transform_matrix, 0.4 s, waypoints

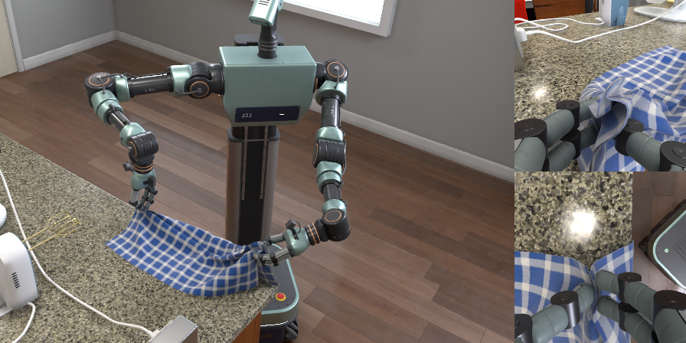R 367 -441 996, -8 -6 -100, -74 68 2, 0, tips 0 -13 145, 12 4 146, -12 4 146. L 667 -116 1022, 4 -93 -37, -100 -4 0, 0, tips 0 10 146, 12 -7 148, -12 -5 147. Camera 1742 -362 2061, -81 17 -56, 17 98 6
right matrix: -0.672 -0.736 -0.079 0.367 -0.734 0.677 -0.060 -0.441 0.097 0.018 -0.995 0.996; gripper: 0.000; thumb: 0.000 -0.013 0.145; index: 0.012 0.004 0.146; middle: -0.012 0.004 0.146
left matrix: 0.018 -0.999 0.036 0.667 -0.366 -0.040 -0.930 -0.116 0.930 0.003 -0.367 1.022; gripper: 0.000; thumb: 0.000 0.010 0.146; index: 0.012 -0.007 0.148; middle: -0.012 -0.005 0.147

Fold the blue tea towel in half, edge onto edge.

right matrix: -0.665 -0.729 -0.162 0.344 -0.714 0.685 -0.146 -0.444 0.217 0.019 -0.976 1.050; thumb: 0.000 -0.001 0.140; index: 0.012 -0.005 0.142; middle: -0.012 -0.005 0.142
left matrix: -0.008 -0.999 -0.032 0.655 -0.349 0.033 -0.936 -0.112 0.937 0.004 -0.350 1.045; thumb: 0.000 -0.007 0.139; index: 0.012 0.008 0.142; middle: -0.012 0.007 0.141
